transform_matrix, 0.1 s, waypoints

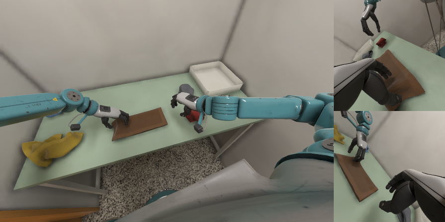R 430 -202 935, 30 10 -95, 90 31 32, 37, tips 15 21 124, 21 73 126, 4 73 125. L 517 79 849, 0 0 -100, 5 100 0, 58, tips 15 -10 125, 21 -84 126, 4 -83 125. Base. Head -22 52. Camera 138 -28 1357, 57 -23 -79, -38 -93 0
right matrix: -0.325 0.896 0.304 0.430 0.946 0.308 0.103 -0.202 -0.002 0.320 -0.947 0.935; gripper: 0.037; thumb: 0.015 0.021 0.124; index: 0.021 0.073 0.126; middle: 0.004 0.073 0.125
left matrix: -0.999 0.048 0.000 0.517 0.048 0.999 -0.004 0.079 -0.001 -0.004 -1.000 0.849; gripper: 0.058; thumb: 0.015 -0.010 0.125; index: 0.021 -0.084 0.126; middle: 0.004 -0.083 0.125
base: 0.000 0.000 0.000
head: -0.385 0.908

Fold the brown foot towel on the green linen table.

right matrix: -0.477 0.847 0.237 0.438 0.879 0.459 0.130 -0.192 0.001 0.270 -0.963 0.931; gripper: 0.050; thumb: 0.015 0.015 0.124; index: 0.021 0.079 0.126; middle: 0.004 0.080 0.125
left matrix: -1.000 0.030 0.001 0.516 0.030 0.999 -0.042 0.086 -0.002 -0.042 -0.999 0.854
head: -0.382 0.908
